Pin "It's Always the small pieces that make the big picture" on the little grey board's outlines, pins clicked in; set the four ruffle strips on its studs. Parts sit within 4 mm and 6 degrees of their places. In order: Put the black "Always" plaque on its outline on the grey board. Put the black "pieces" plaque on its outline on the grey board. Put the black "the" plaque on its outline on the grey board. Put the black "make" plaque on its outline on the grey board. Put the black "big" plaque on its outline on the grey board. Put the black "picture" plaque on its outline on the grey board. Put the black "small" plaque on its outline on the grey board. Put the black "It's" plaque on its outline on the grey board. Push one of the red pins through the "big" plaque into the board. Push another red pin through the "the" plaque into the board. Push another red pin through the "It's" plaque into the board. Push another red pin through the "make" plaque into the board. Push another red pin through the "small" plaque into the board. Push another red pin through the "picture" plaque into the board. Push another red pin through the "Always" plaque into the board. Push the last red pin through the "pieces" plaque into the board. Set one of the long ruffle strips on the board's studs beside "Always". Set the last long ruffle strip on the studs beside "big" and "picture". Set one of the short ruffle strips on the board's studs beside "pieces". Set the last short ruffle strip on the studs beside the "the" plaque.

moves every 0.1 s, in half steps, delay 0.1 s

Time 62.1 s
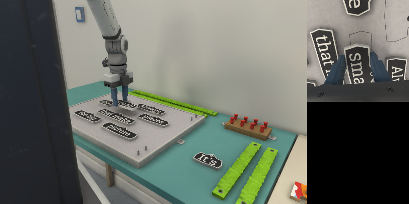C522 R465586460500600499567501575040e448457399

R498518508
hold
hold
hold
hold
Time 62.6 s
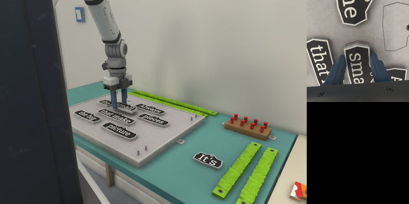C522 R464590462500600500567500575040e448461403

R500506500
R500512500
R502514501
R502512501
R500508500
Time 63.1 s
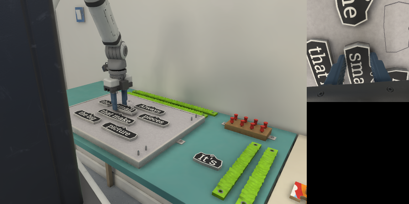C522 R464592462500600500567500575040e449462404

R500506500500500500510
R500502500500500500509
hold
R500500500
